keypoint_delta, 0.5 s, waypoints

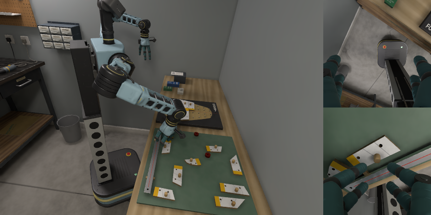R 39 615 662, -22 96 17, -62 0 -78, 31, tips 19 -23 131, 19 24 131, -19 23 131, -19 -23 131. L -112 385 1346, 0 100 0, 40 0 -91, 112, tips 19 66 131, 19 -66 131, -19 -66 131, -19 66 131. Base. Camera 678, 3 54 84, 100 -5 0

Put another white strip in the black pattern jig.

R499522500487501483514501516t500512500i500489500m500491500r500509500 L500500500 B500500500
